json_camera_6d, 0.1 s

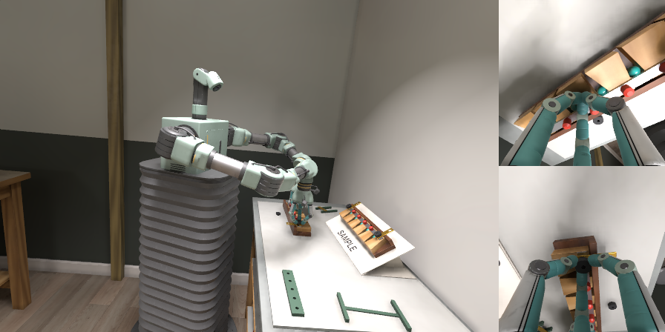R 226 246 1219, -8 97 23, -80 -20 57, 18, tips 0 -15 145, 16 10 145, -15 9 146. L 248 220 1398, -8 98 20, -10 20 -98, 0, tips 0 6 146, 4 -3 146, -6 -2 146. Base. Camera 547, 9 -97 -21
{"right": {"position": [0.226, 0.246, 1.219], "rotation": [-0.599, 0.135, -0.789, -0.797, -0.198, 0.571], "gripper": 0.018, "thumb": [0.000, -0.015, 0.145], "index": [0.016, 0.010, 0.145], "middle": [-0.015, 0.009, 0.146]}, "left": {"position": [0.248, 0.220, 1.398], "rotation": [0.992, 0.098, -0.080, -0.098, 0.196, -0.976], "gripper": 0.000, "thumb": [0.000, 0.006, 0.146], "index": [0.004, -0.003, 0.146], "middle": [-0.006, -0.002, 0.146]}, "base": [0.000, 0.000, 0.000]}

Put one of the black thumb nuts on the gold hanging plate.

{"right": {"position": [0.226, 0.247, 1.218], "rotation": [-0.956, -0.006, -0.294, -0.284, -0.237, 0.929], "gripper": 0.003, "thumb": [0.002, 0.001, 0.137], "index": [-0.007, -0.003, 0.130], "middle": [0.006, -0.001, 0.133]}, "left": {"position": [0.245, 0.229, 1.401], "rotation": [0.991, 0.106, -0.079, -0.099, 0.198, -0.975], "gripper": 0.043, "thumb": [0.000, -0.021, 0.126], "index": [-0.030, 0.017, 0.113], "middle": [0.028, 0.016, 0.114]}, "base": [0.000, 0.000, 0.000]}
